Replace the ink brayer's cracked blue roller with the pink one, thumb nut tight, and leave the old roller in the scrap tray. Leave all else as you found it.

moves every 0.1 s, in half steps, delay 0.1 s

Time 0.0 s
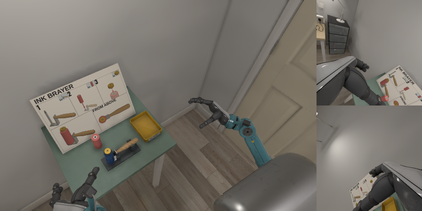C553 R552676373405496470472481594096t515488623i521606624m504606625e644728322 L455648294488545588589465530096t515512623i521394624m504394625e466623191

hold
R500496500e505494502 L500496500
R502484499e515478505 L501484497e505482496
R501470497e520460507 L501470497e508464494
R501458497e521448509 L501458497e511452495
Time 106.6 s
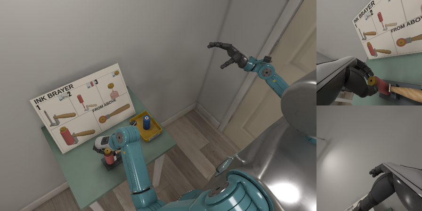C553 R572641423406496466468481593096t515488623i521606624m504606625e678684382 L459715347500600501600499506024t515473625i524434625m506434626e512690286

L503500501496482502500t504463484i498517494m499517492
L499500498498542501500t505463482i497519493m499519491
L499500498499588498500t505466484
L499500498499610498500t503470487i497517494m500516493
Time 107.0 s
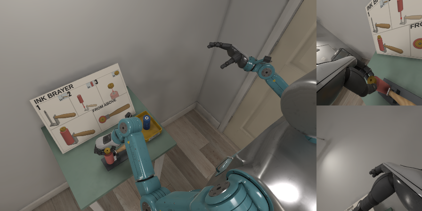C553 R572642423406496466468481593096t515488623i521606624m504606625e678684382 L459715347500600500600500503018t516468623i523435625m506436625e511690281

L499500498500614500500t501474490i499514496m500513495e456470395
L502500499500614500500t499479492i499512497m500510496
L502502499499614498500t498485495i499509498m500507498
L500502500501614497500t498490497i499506498m500505498
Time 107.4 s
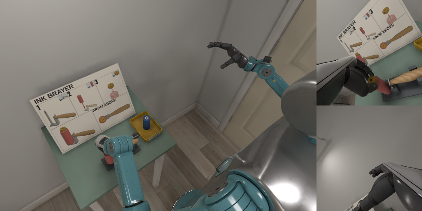C553 R572641423406496466468481593096t515488623i521606624m504606625e678683382 L459715347500600499570500428019t517469624i524434625m506436625e500682262

L499502498501614497500t498493498i499504499m501504499
L499502498501614497500t498495499i500503499m501503499e458458518
L497500499501614497500t499493498i500504499m501504499
L498502501501614497500t499488497i499507499m500506498
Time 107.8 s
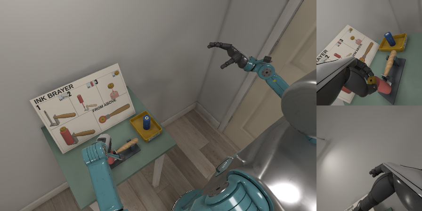C553 R572642423406496466468481593096t515488623i521606624m504606625e678683382 L459715346500600499494499400021t515471624i524434625m506435625e491672264

L498502501502614499500t500490497i499505499m500505498
L498502501500614500500t500497499i499501499m500502499
L498500501500606500500t500501500i500499500m500499500
L500498500500566500500t500502500i500498500m500499500
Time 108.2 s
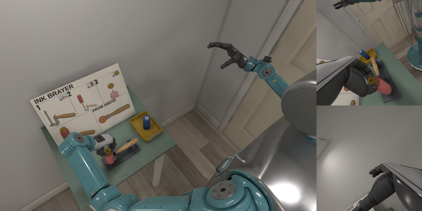C553 R572642423406496466468481593096t515488623i521606624m504606625e678683382 L459715347500600500421500438021t516471624i524434625m506435625e485663287

L500500500498516501500t500502500i500498500m500498500
L499502498498458501500t500502500i500497500m500497500
L499500498498412501500t500506500i500495500m500494500
L499500498500390500500i500496500
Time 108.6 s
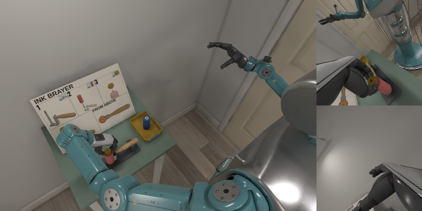C553 R572642423406496466468481593096t515488623i521606624m504606625e678683382 L459716347500600499423499436027t516473624i524431625m506432625e486666280

L502498499503386501500i500498500m500497500
L503498501503388501500
L503498501503390501500
L501498502503392501500e534532457
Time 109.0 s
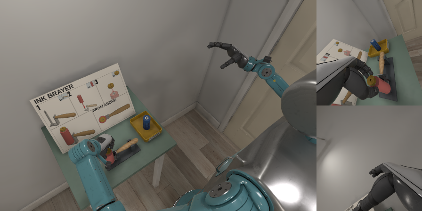C553 R572641423406496466468481593096t515488623i521606624m504606625e679683382 L459716346500600498495498400035t516478624i524428625m506428625e492672260

L503498503503392501500
L502498504503390501500
L501498502503388501500t500498500i500501500m500501500
L500498500501388502500t500495500i500504500m500505500
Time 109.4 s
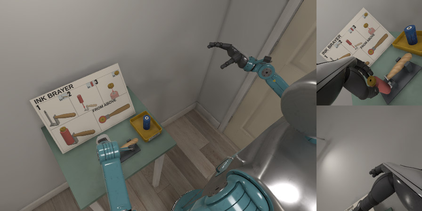C553 R572641423406496466468481593096t515488623i521606624m504606625e678684382 L459715347501600500569499428035t516478624i524428625m506428625e501683263

L501498502499388503500
L500498504498386501500t499496500i500504500m500505500
L502500504498390501500t499497500i500504500m500504500
L503500503498424501500t500499500i500501500m500501500
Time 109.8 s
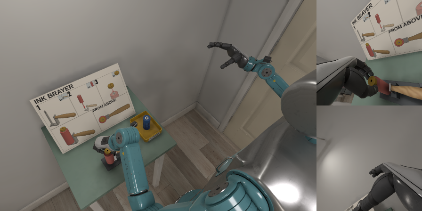C553 R572641423406496466468481593096t515488623i521606624m504606625e678684382 L459715347501600501600499503026t515474624i524433625m506433625e510689284

L503500501498472501500t502482495i499508498m499508497
L499500498498532501500t504466485i498516494m499516492
L499500498498582501500t505459479i497520492m499521489
L501500497500606500500t504463482i497519493m499519491e465486395
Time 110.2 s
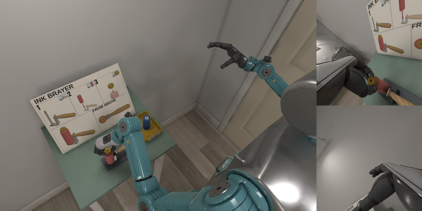C553 R572642423406496466468481593096t515488623i521606624m504606625e678684382 L459715347500600500600500507019t516469623i524435625m506435624e509689280

L499500498499614498500i497520493m499520491
L499500498499616498500t502467485i497519493m499518492
L499500498502614499500t501472488i498515495m501514494
L499500498501612497500t499478492i498512497m502511496
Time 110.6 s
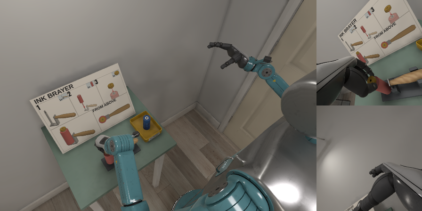C553 R572641423406496466468481593096t515488623i521606624m504606625e678683382 L459716347500600499573499431017t517469623i524436625m504437624e499681261

L499500498501610497500t498484495i498508498m502508498
L498500501501608497500t497489497i498506499m501506498
L498500501502608499500t497492498i499504499m501504499
L497500499502610499500t497496499i499502499m501503499
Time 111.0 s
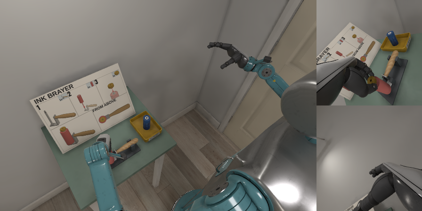C553 R572641423406496466468481593096t515488623i521606624m504606625e678684382 L459715347500600499501499400020t516470624i524436625m506436625e490670262

L497500499501612497500
L498500501499614498500t499498500i500501500m500502500
L499502503500614500500t501500500i500501500m499500500
L499498503500584500500t501501500i500499500m499499500
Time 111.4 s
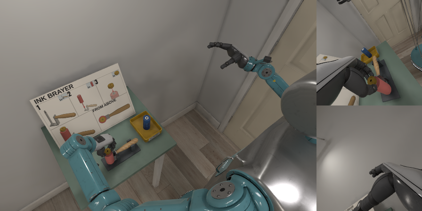C553 R572642423406496466468481593096t515488623i521606624m504606625e678684382 L459715347500600500427500432022t515471624i524435625m506435625e485663284

L500496500499538498500t501501500i500499500m500498500
Lt500501500i500498500m500498500
Lt500503500i500497500m500497500
Lt500505500i500495500m500494500
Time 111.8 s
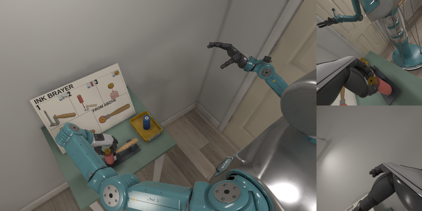C553 R572641423406496466468481593096t515488623i521606624m504606625e678684382 L459715346501600500411501454025t516473624i524433625m506433626e485660290

hold
Lm501497500
L500502500501496502500
L500502500501458502500
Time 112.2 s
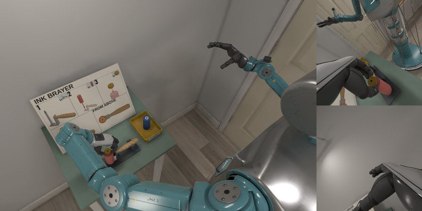C553 R572641423406496466468481593096t515488623i521606624m504606625e678684382 L459715347500600500411500454035t516477624i524428625m506427626e485661290

L500502500500414500500
L501500497500392500500
L501498497502388499500
L503498501502390499500
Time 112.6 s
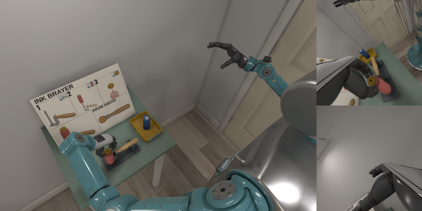C553 R572641423406496466468481593096t515488623i521606624m504606625e678683382 L459716346499600499455498411035t516478624i524428625m507428626e488669268

L503500503503392501500e538536436
L503500501503392501500e548550465
L503500501503392501500
L501498502501392502500
